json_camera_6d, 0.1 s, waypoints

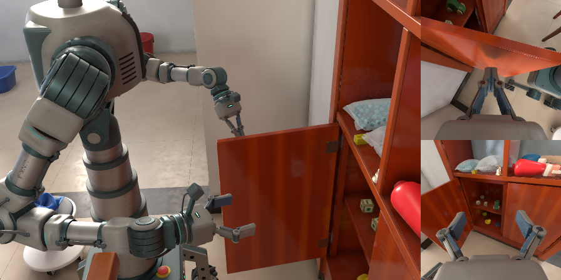R 71 161 920, 91 -15 39, 42 47 -78, 96. L 100 -4 1341, 40 91 -6, -89 37 -27, 0. Base. Camera 1433, -8 -85 -53
{"right": {"position": [0.071, 0.161, 0.920], "rotation": [0.066, -0.869, -0.490, 0.418, 0.470, -0.778], "gripper": 0.096}, "left": {"position": [0.100, -0.004, 1.341], "rotation": [0.224, -0.167, -0.960, -0.886, 0.374, -0.272], "gripper": 0.000}, "base": [0.000, 0.000, 0.000]}

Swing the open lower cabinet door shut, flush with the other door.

{"right": {"position": [0.070, 0.161, 0.920], "rotation": [0.065, -0.869, -0.491, 0.418, 0.470, -0.777], "gripper": 0.096}, "left": {"position": [0.100, -0.004, 1.341], "rotation": [0.224, -0.167, -0.960, -0.887, 0.374, -0.272], "gripper": 0.000}, "base": [0.001, 0.000, 0.001]}
